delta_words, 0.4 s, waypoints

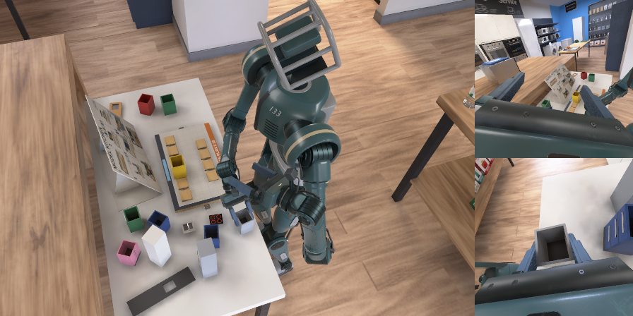R 52 1349 717, 34 67 -66, -89 1 -46, 53. L 40 904 623, -80 7 59, 56 43 71, 110. Base. Camera 1411, 2 80 60, 100 -2 0

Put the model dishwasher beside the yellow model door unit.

R left 18 up 66 away 17 tipaway 0 close 10 L down 1 B500500500
